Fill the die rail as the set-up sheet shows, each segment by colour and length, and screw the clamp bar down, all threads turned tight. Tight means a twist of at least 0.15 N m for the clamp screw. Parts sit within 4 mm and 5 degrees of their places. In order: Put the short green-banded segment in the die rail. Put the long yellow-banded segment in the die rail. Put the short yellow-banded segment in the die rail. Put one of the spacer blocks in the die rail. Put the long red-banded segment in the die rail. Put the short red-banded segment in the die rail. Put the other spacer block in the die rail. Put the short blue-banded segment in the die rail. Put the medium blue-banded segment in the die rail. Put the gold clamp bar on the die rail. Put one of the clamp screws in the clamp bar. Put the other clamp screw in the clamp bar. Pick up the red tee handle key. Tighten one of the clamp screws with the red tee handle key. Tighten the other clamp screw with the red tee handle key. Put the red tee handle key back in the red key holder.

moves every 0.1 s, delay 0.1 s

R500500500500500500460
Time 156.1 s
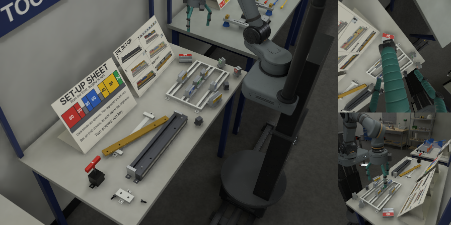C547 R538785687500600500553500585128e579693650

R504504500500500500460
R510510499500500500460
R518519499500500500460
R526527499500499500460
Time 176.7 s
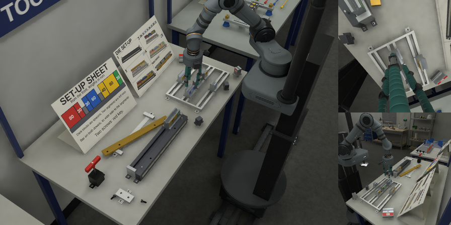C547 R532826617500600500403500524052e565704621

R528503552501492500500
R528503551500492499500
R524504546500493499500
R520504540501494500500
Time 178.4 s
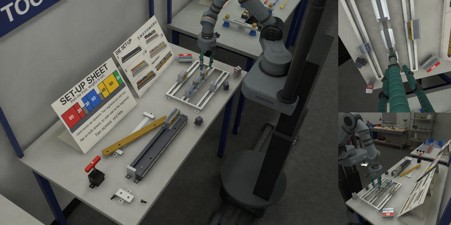C547 R552829654500600501400500504052e579704645

R501519498499500499500
R500522499
R500521499
R501518499
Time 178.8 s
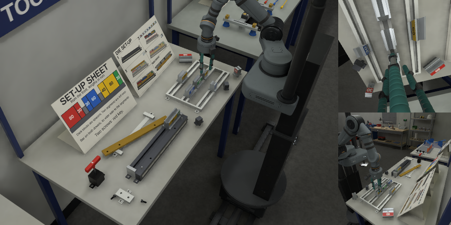C547 R552836654501600500400501504052e575708646

R500514500
R499508500
R500503500
hold
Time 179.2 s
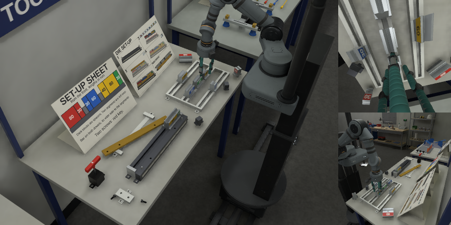C547 R552842653501600500400501504052e572713647

R501499500500499500473
hold
R500500500500500500500
hold
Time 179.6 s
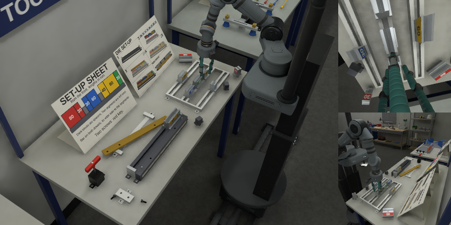C547 R552842653501600500400501503047e572713647

hold
R500500500
hold
hold
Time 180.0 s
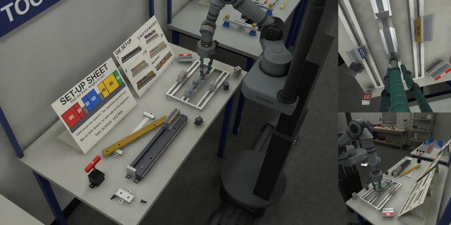C547 R552842653501600500400501504036e572713647

hold
hold
R500490500
R500478500
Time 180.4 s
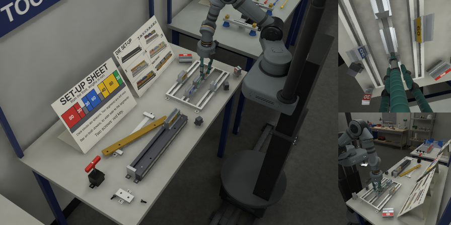C547 R552842653501600500400501504036e572713647

R499462500
R499451497
R493452486
R486461473
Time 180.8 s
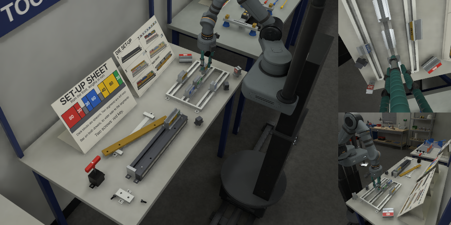C547 R552827653501600500400501504036e580702644

R478477459e499490473
R472492450e485500471
R471499446e477504470
R472500446e477504470
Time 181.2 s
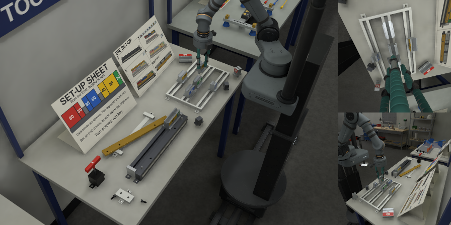C547 R543817637501600500400501504036e579697633

R472499446e479506470
R472499446
R472499446
R472499447
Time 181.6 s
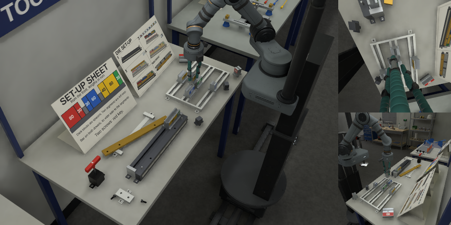C547 R530817613501600500400501504036e569699619

R472499447
R472499447
R472499447
R472499446
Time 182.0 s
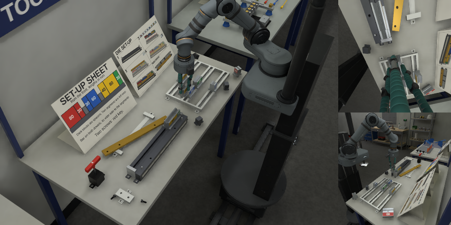C547 R518817589502600500400502504036e558704604

R472499446
R472499447
R472499447
R472499447
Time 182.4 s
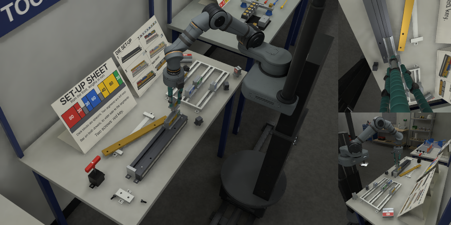C547 R505817566502600500400502504036e548711588

R473503450
R477508455
R487518474
R497525494e496519496
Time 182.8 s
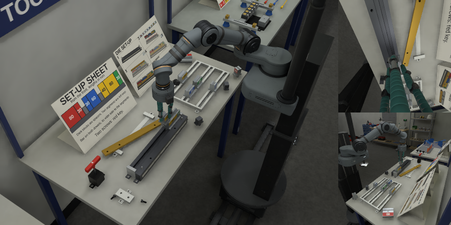C547 R493820544502600501400502504036e538721571

R503522506
R505514509
R504507506
hold
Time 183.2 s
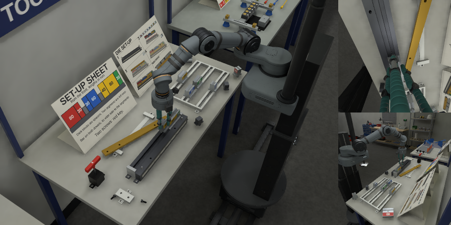C547 R493830543500600500400500504036e537727571

hold
hold
hold
hold
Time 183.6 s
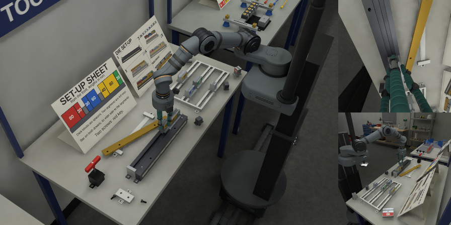C547 R494830543501600500400501504036e537728571

hold
hold
R501497500
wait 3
R500505503
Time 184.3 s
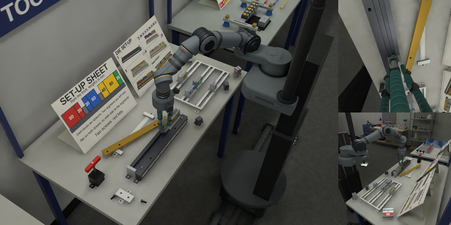C547 R494830544501600500400501504036e537727571

R500510505
R501511504
R501509502499500500500
R501507501
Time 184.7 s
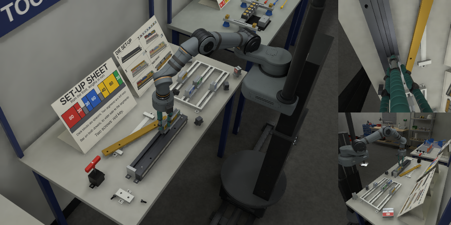C547 R494834545501600500400501504036e536729571

R501506501
R502504503
R503501505
R503499504
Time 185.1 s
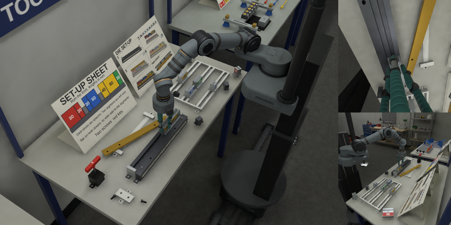C547 R494838545501600499400501504036e536731572

hold
hold
R500498500500500500500
hold
hold
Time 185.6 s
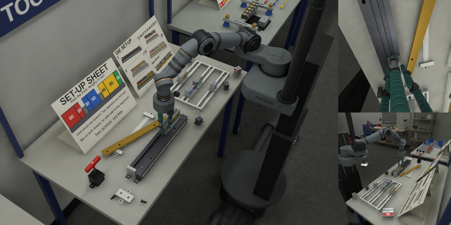C547 R494838546500600499400500504036e536731572

hold
R501500501500500500511
hold
hold
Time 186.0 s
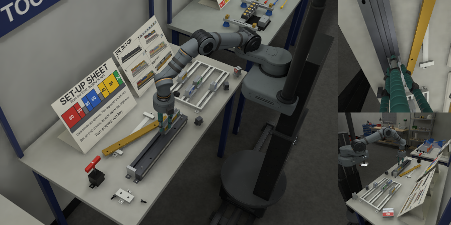C547 R494838546500600499400500504038e536731572

R500500500
hold
hold
hold
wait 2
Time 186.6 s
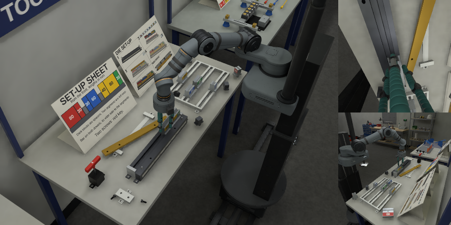C547 R494837546500600499400500504047e536731572

hold
hold
R500500499501500499500
hold
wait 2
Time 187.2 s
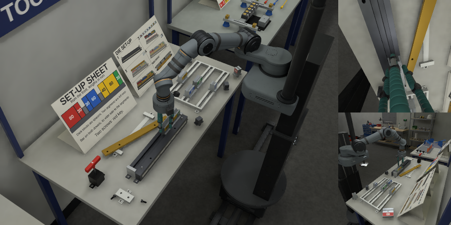C547 R494838546501600500400501504047e536731572

R501491502
R502481503500500500506
R505471503500498500500
R509468504500493500500
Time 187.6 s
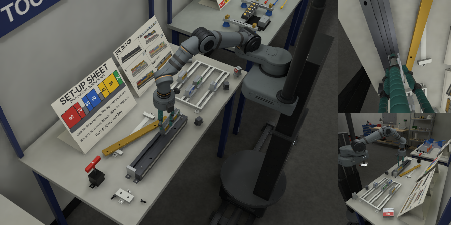C547 R495832547501600499400501503050e537728573

R520479509500484500500
R532495514500476500500
R538505516500472500500
R539509515500471499500
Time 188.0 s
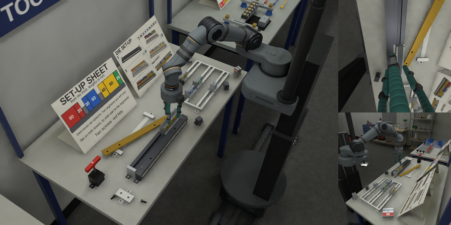C547 R506825551500600499403500476053e544718577

R539511515501471499500
R538511515501471500500
R539511516500470500500
R539510516500471499500
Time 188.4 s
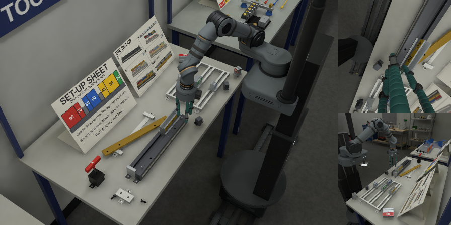C547 R523830557500600500424500435053e554713581

R537510516501472499500
R533509514500475499500
R526507510500481499500
R517504507500488499500
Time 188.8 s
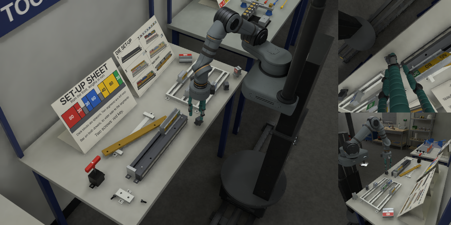C547 R538834564500600500456500410053e562710584

R508502503500494499500
R502501501
hold
hold
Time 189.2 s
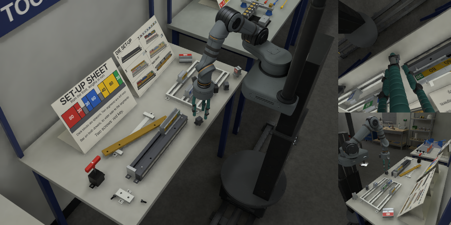C547 R542835565500600500464500407053e563710584

R499509499
R499519499501501501500
R499522499
R499521499500501500500e495517495
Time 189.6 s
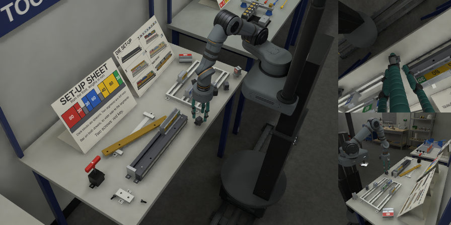C547 R541840565500600501463501407053e562713582

R499518500
R500515501
R500508500
hold
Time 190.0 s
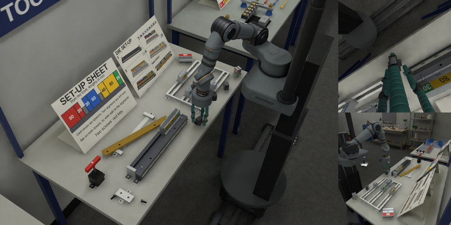C547 R541848565501600501462501408053e559720580

hold
R500500500500500500472
hold
hold
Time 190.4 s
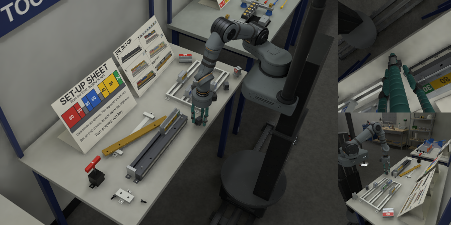C547 R541848565500600501462501408050e559720580

hold
hold
hold
hold
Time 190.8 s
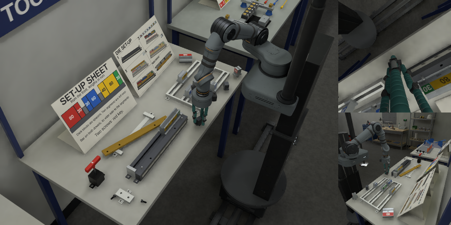C547 R541848565500600501462501408036e559720580

hold
hold
hold
R501489500
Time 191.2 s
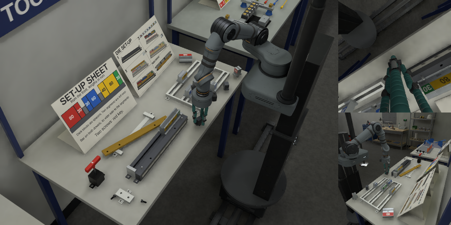C547 R541848565500600501462501408035e559720580

R501475500
R500459500
R498449499500501500500
R488450492500508500500
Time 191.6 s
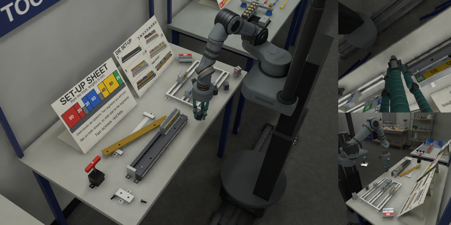C547 R541835565500600500462500408035e563712583

R475459484500516499500
R460477476501524499500
R450493469501530500500
R447501467500532501500
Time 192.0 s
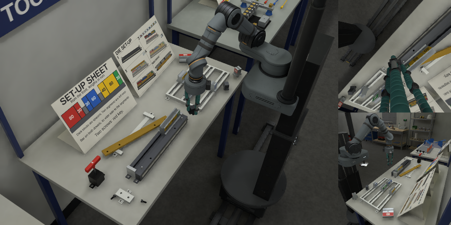C547 R531820559501600500442501419035e562705585

R447501467500532501500
R447501468500532501500
R447502468500532502500
R448504469500532502500
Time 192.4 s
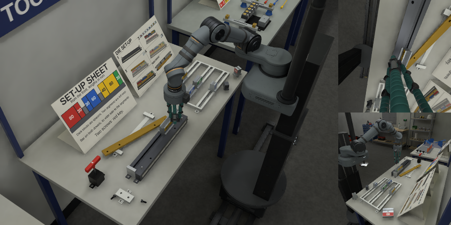C547 R505821543503600501408503461035e546716573

R452508473499530502500
R467518486499523502500
R484527500500515502500
R496525507500507502500e497518505
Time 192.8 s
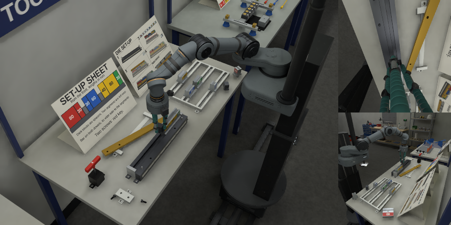C547 R488827534503600500400503500035e534730562

R502518509e501509508
R503509506499500501500
hold
hold
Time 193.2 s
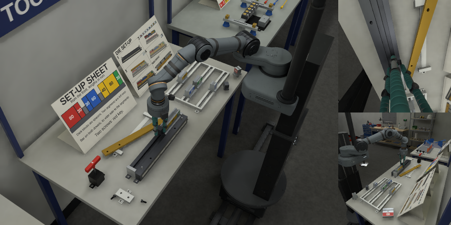C547 R488834537501600500400501504035e533734565

hold
R501506502
R503511503
R502512502
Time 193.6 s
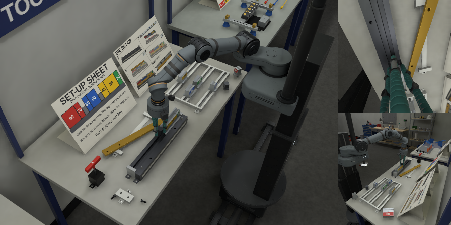C547 R489836537501600500400501504035e533735565

R501510501
R501508501
R501507501
R502505503
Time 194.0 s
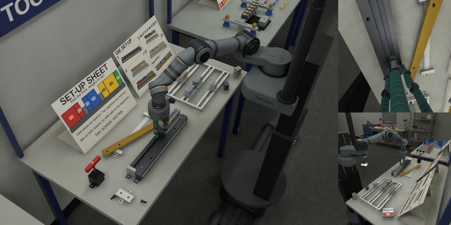C547 R489840537501600500400501504035e533737565

R503502504
R502500503
hold
hold
R500499500500500500500
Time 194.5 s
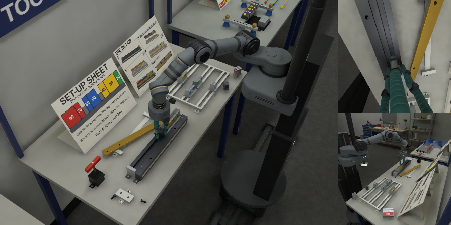C547 R489841538501600499400501504035e533738565

hold
hold
hold
R501500500500500500511
hold
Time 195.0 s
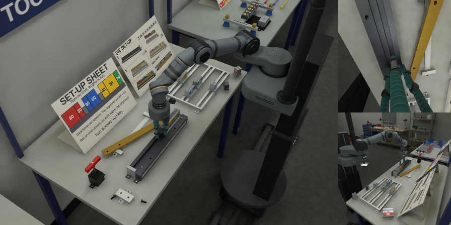C547 R489841538500600499400501504035e533738565

hold
hold
hold
hold
R500490502501500500500
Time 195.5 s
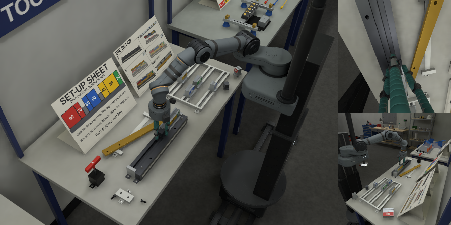C547 R490841538500600499400500504047e533738565

R501478503
R502465503500502500500
R502458508500505500540
R506468525500516499540
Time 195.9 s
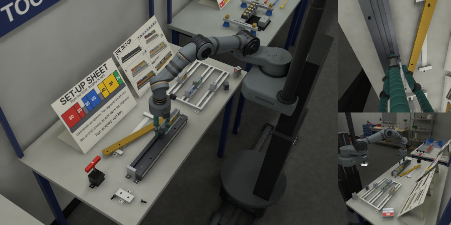C547 R490832539500600500400500505047e534731567

R510484543500528499540
R512497555500535499540
R513503559500537499540
R514506559500539499540
